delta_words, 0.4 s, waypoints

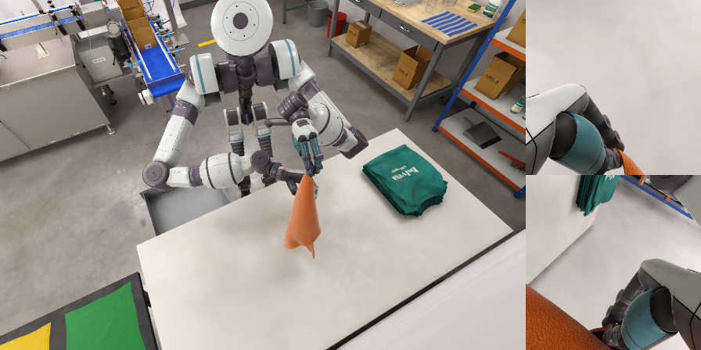R 132 969 572, 34 9 -94, 94 0 34, 0, tips 21 47 154, 30 63 155, 7 62 153. L 113 693 517, 21 58 -79, -14 81 56, 0, tips 19 -50 153, 30 -65 156, 6 -58 151. Base. Camera 2094, -4 81 59, 100 5 0

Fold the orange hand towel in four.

R right 0 open 1t505540481i497474487m500491495 L right 0t507463482i498529486m501505497 B500500500
